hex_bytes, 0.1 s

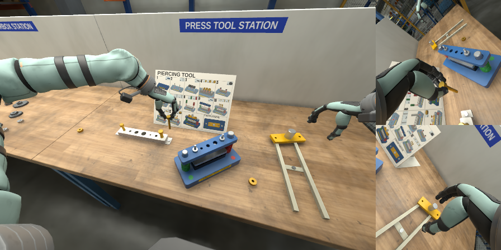R 404 296 292, 0 100 0, -2 0 100, 61, tips 12 3 104, 20 76 106, 5 76 106. L -80 302 373, -1 100 0, -99 -1 -13, 8, tips 13 -28 104, 21 -49 105, 5 -48 105. Base. Camera 517, -2 68 73, 100 3 0

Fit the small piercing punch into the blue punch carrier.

8008008008008008004008008008008008008008008008008857537D380A7FC8ECFFF800800800800800800800800800800800800
